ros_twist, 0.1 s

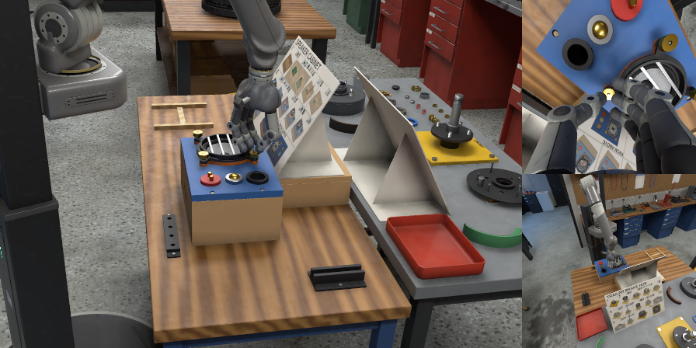R 448 -190 1000, -2 4 -100, -37 93 4, 7, tips 0 -16 176, 30 14 178, 0 14 178, -30 14 178. Base. Camera -371 -1417 1694, 50 73 -47, 84 -54 5

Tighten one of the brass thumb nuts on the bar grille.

twist: {linear: {x: -0.004, y: 0.000, z: -0.010}, angular: {x: 0.00, y: 0.00, z: 0.00}}
gripper: {position: 0.007}
thumb: {thumb_x: 0.000, thumb_y: 0.000, thumb_z: 0.000}
index: {index_x: 0.000, index_y: 0.000, index_z: 0.000}
middle: {middle_x: 0.000, middle_y: 0.000, middle_z: 0.000}
ring: {ring_x: 0.000, ring_y: 0.000, ring_z: 0.000}
cmd_vel: {linear: {x: 0.000, y: 0.000}, angular: {z: 0.00}}
